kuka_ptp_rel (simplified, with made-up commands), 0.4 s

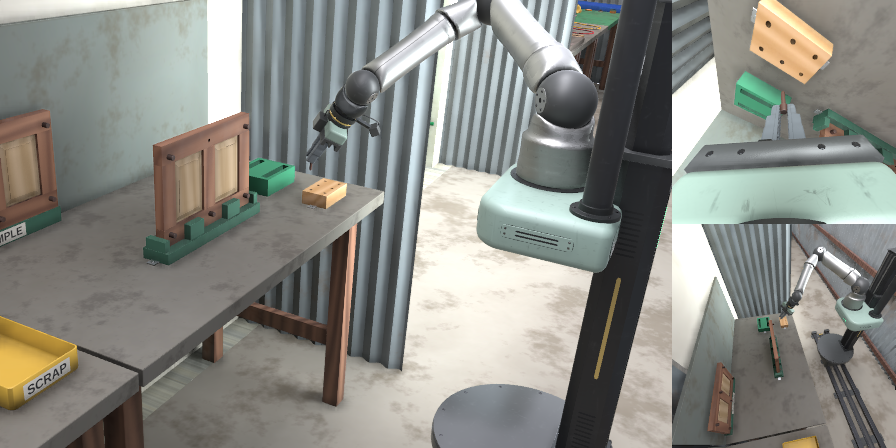R joints 54 66 63 116 -117 44 44, 614 -54 120, 54 -3 -84, -47 82 -33, 10. Torso joints 479. Base. Camera -182 1504 690, 39 -83 -39, -89 -44 6

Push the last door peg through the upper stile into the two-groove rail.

PTP_REL {A1 -10.11, A2 -5.27, A3 -3.42, A4 4.27, A5 -12.48, A6 2.56, A7 -14.36}
GRIP(0.0)
SET_torso({t1 1.6})
